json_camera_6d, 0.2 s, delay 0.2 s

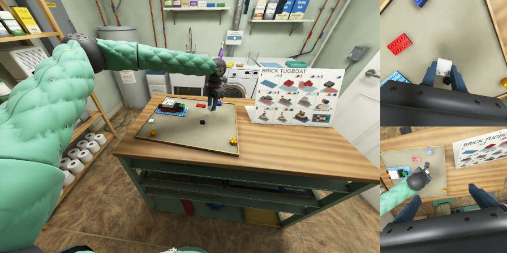R 262 -420 456, 0 76 65, 100 5 -6, 110. L 124 -114 726, 0 75 66, 48 58 -66, 30. Camera 469, 0 -76 -65
{"right": {"position": [0.262, -0.420, 0.456], "rotation": [0.079, -0.651, 0.755, 0.997, 0.049, -0.062], "gripper": 0.110}, "left": {"position": [0.124, -0.114, 0.726], "rotation": [0.878, -0.316, 0.360, 0.479, 0.577, -0.662], "gripper": 0.030}}

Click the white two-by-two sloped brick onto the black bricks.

{"right": {"position": [0.262, -0.420, 0.457], "rotation": [0.079, -0.651, 0.755, 0.997, 0.048, -0.063], "gripper": 0.110}, "left": {"position": [0.035, -0.144, 0.731], "rotation": [0.983, -0.125, 0.137, 0.185, 0.644, -0.742], "gripper": 0.001}}
